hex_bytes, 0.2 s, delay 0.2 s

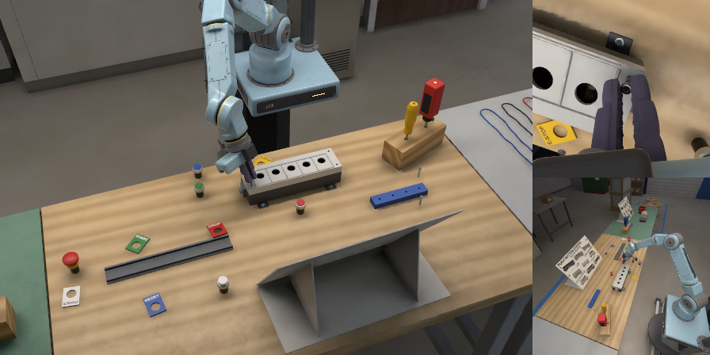R -57 1073 1089, 32 91 -28, -65 0 -76, 8. Base. Camera 1170, -1 70 71, 100 2 0

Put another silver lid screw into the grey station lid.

7E3801831800800800FFF800800800
